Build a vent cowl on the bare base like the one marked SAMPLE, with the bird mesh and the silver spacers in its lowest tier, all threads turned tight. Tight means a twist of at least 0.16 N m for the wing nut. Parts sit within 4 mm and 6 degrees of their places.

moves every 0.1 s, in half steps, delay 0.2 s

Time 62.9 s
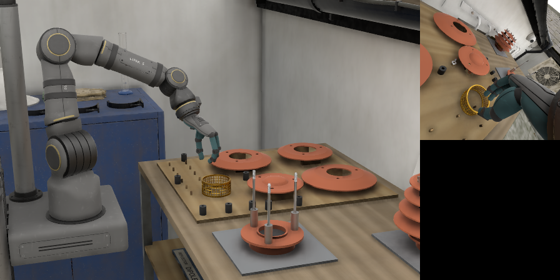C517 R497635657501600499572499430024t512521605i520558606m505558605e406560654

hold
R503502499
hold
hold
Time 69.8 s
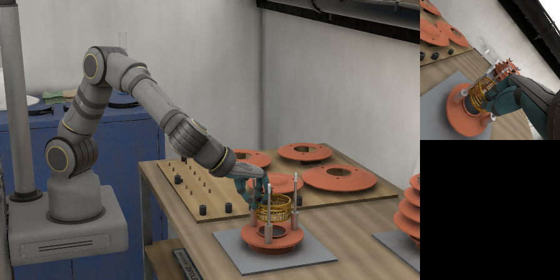C517 R524634571521598507596478519000t513534604i520543606m505544605e442566615

hold
hold
hold
hold
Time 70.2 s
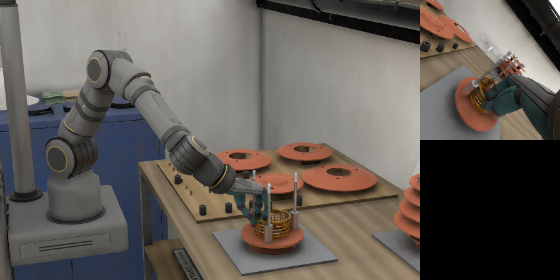C517 R524641571521598507596478519000t513534604i520543606m505544605e444567613

R500500500500498500500t501513495i498492496m500494497
Rt500504499i499497499m500498499
R500498500t500499500i500501500m500501500
R502494501500500500500t500499500i500501500
R502480501t500498500i500502500m500502500
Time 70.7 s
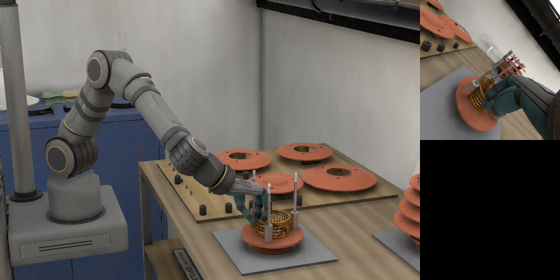C517 R524642571521598507596478520000t513533604i520543606m506545605e444567613

R502462501t500498500i500502500m500502500
R500428500t500494500i499507500m500506500
R500398500t500489500i500513500m500510500
R500382500t500492500i500513500m500509500
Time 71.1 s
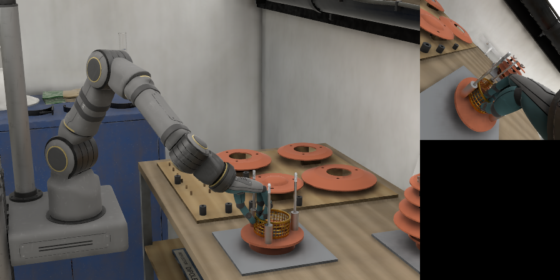C517 R524640571521598507596478520003t512531604i520545606m505547605e444567614

R500382500i500507499m500506500
R500406500
R502432501
R502460501
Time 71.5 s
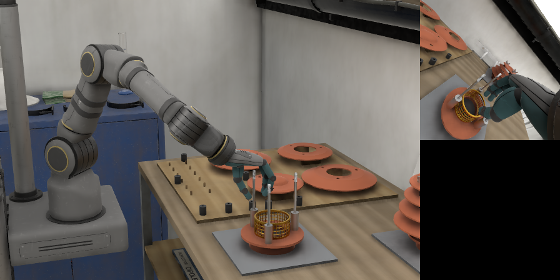C517 R524623571521598507596478520022t512522604i520558606m505556605e440564617

hold
hold
hold
R500500500
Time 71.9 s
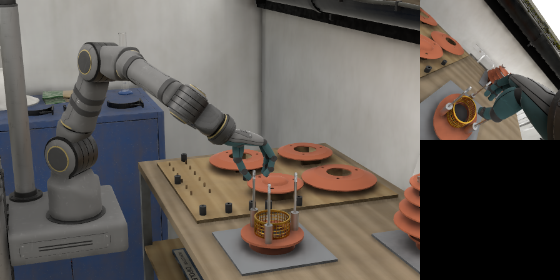C517 R524615571521598507596478520023t512521604i520557605m505557605e438563617

hold
R501498503t500497500i500503500m500503500
R504488506t500491500i500509500m500509500
R508480515500502500500t500486500i500514500m500514500
R521480545t500482500i500517500m500517500
R538486578499504502500t500481500i500517500m500518500
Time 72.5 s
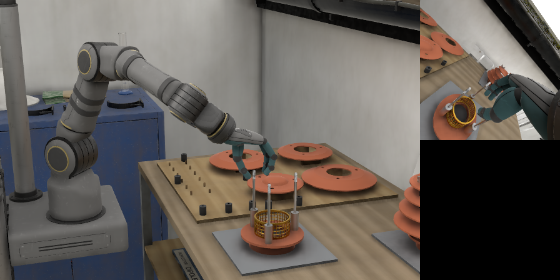C517 R524614571521598507596478520029t512519604i520560605m505560605e438563618

R553492610499504502500t500482499i500517500m500518500
R564498628497506503500t500487499i500512499m500513500
R568504640
R569508642497506503500
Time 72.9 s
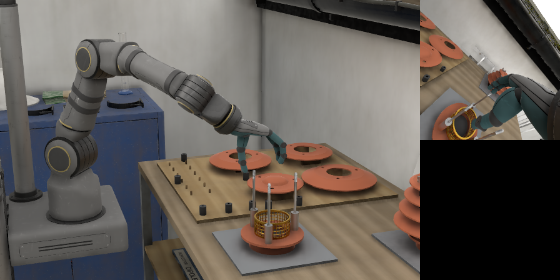C517 R528612580520598506596479518072t512497604i520582605m506582606e436562621

R569516644499506502500
R569524642499506502500
R569532642499506502500
R568540640
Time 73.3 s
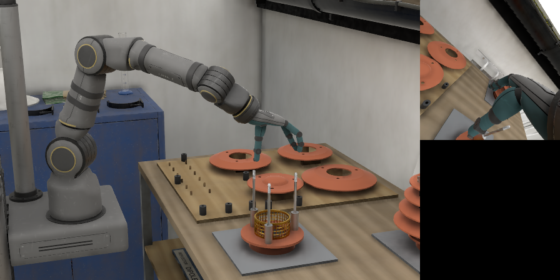C517 R539613601519598504597481515080t512490603i519585606m506589605e436561627

R567548637499506502500
R565554637
R564560634499506502500
R564564632
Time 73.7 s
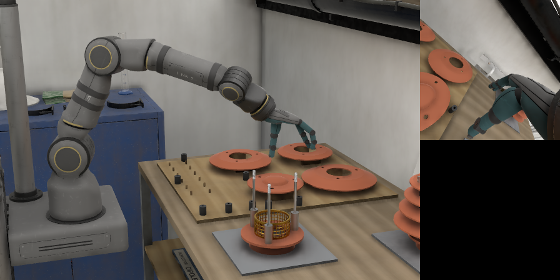C517 R551619626517598503598482512080t512490603i519585606m506589605e443563634

R563566630497506501500
R563568630499506502500
R556568619
R548568604499504502500
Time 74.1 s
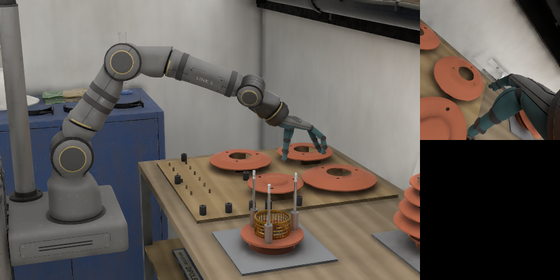C517 R559628644516599502598484510080t512490603i519585606m506589605e450568641

R533562572
R520552542
R510534516
hold
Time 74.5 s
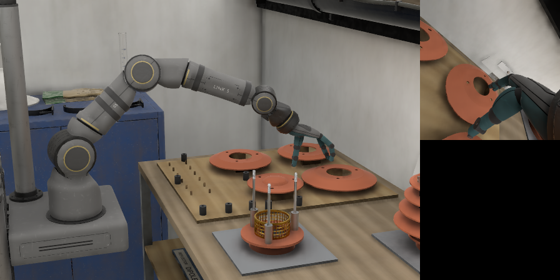C517 R567639661515599501599485507080t512490603i519585606m506589605e459577651

hold
hold
hold
hold
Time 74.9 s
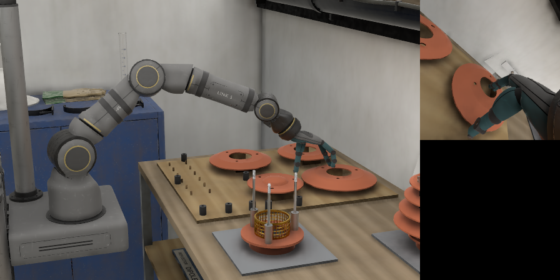C517 R569643663515599501599485507080t512490603i519585606m506589605e461580652

hold
hold
hold
R499500497
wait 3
R501518498t500502501i501500500m500498500
R500538500t500504501i501498500m500496500
R503552499t500504501i500498500m500496500
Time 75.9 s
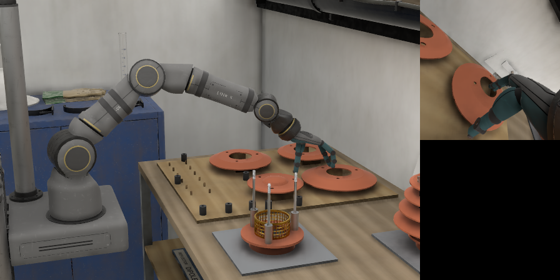C517 R568643662515599501599485507080t512490603i519585606m506589605e460580652

R503550499t500504501i500500499m500495500
R503536499t501504501i500503499m500495500
Rt501503500i501507498m500495500
Rt500502500m500495500
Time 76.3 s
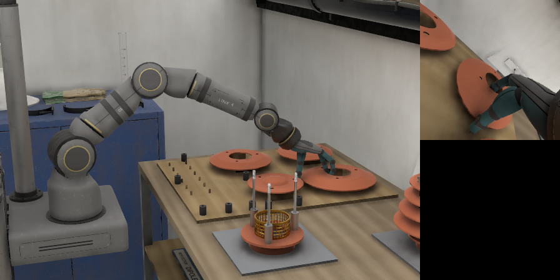C517 R569650662515599501599485507075t512495605i519581607m506584605e462582652

Rt500497500m500495500
Ri500503499m500495500
Rm500495500
Rm500495500
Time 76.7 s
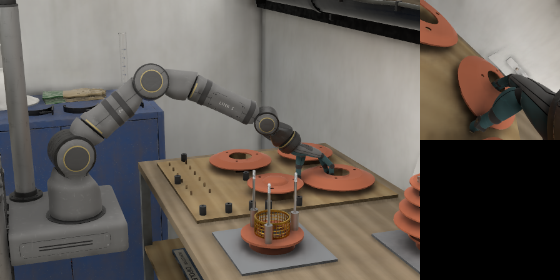C517 R569652662515599501599485507074t513495605i520586605m505578605e463582652

Rm500495500
Rm500495500
Rm500495500
Rm500495500
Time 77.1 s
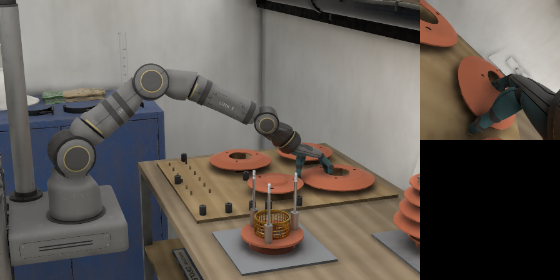C517 R569652662515599501599485507072t513494605i520586605m505572605e463582652

Rm500495500
Rm500495500
Rt500504501i500499500m500498499
Rt500513502i500496501m500496498
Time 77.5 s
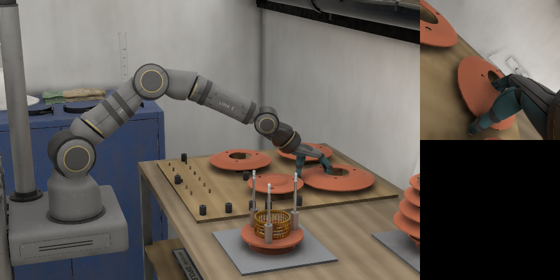C517 R569652662515599501599485507069t513494604i520586605m505566605e463582652

Rt500522503i500492502m500493498
Rt501522502i500493502m500491498
Rt501520501i500493501m499490498
hold
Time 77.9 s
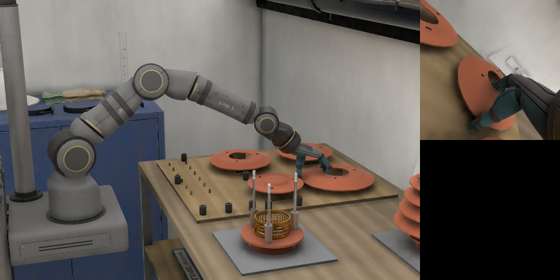C517 R569652662515599501599485507060t512499606i520580607m506564604e463582652

Ri500495501
R502500501i500497501m500491498
hold
hold
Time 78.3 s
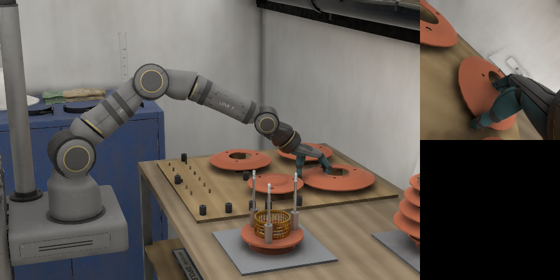C517 R569652662514599501599486507058t513500606i519579607m505563604e463582652

R501484498
R499464496
R492430480
R481402462501500496500
